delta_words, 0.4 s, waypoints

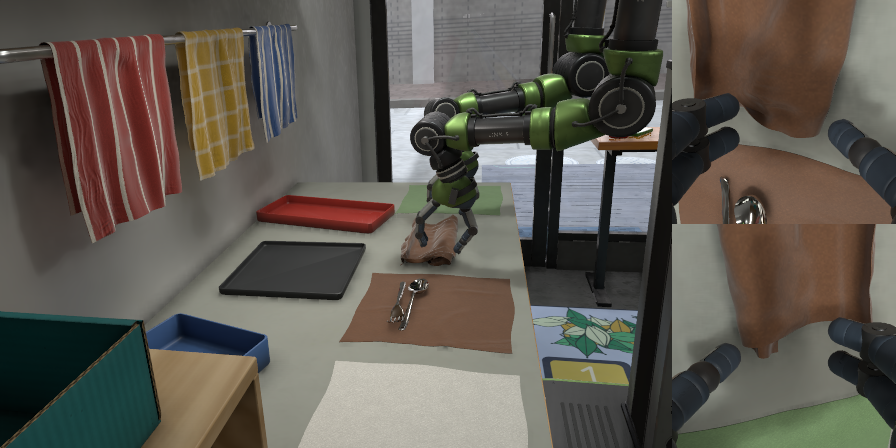R 254 461 1405, -23 97 6, -95 -24 22, 54, tips 0 -36 145, 12 35 146, -12 35 147. L 195 462 1164, -23 97 6, 95 23 -23, 55, tips 0 37 145, 12 -35 146, -12 -36 146. Base. Camera 515, -2 33 94, 100 6 0

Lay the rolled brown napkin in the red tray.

R down 33 near 9 tipnear 2 tipright 9 close 4t500502500i500499500m500498500 L right 1 down 32 tipnear 2 tipright 9 close 2t500499500i500501500m500501500 B500500500
